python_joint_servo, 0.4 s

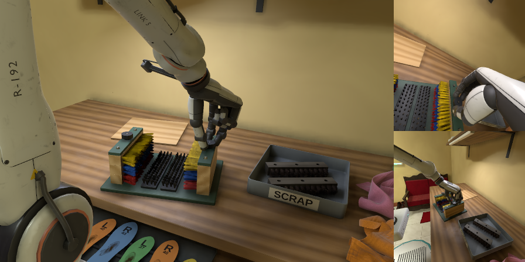R joints 3 -6 129 -31 24 28, 572 -39 126, 4 -1 -100, 96 -29 4, 21, tips 18 46 176, 34 86 178, 8 90 178, -14 61 79, -32 59 72. Torso joints 461. Base. Camera -147 -295 461, 86 35 -38, 39 -92 4
arm.servo_j([0.052, -0.112, 2.247, -0.539, 0.418, 0.490])
arm.gripper.move(0.021)
arm.move_thumb(0.018, 0.046, 0.176)
arm.move_index(0.034, 0.086, 0.178)
arm.move_middle(0.008, 0.090, 0.178)
arm.move_ring(-0.014, 0.061, 0.079)
arm.move_little(-0.032, 0.059, 0.072)
torso.move(0.461)
base.move(0.000, 0.000, 0.000)

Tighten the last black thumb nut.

arm.servo_j([0.048, -0.122, 2.237, -0.547, 0.446, 0.491])
arm.gripper.move(0.028)
arm.move_thumb(0.019, 0.040, 0.176)
arm.move_index(0.033, 0.092, 0.179)
arm.move_middle(0.009, 0.095, 0.178)
arm.move_ring(-0.015, 0.061, 0.079)
arm.move_little(-0.031, 0.059, 0.072)
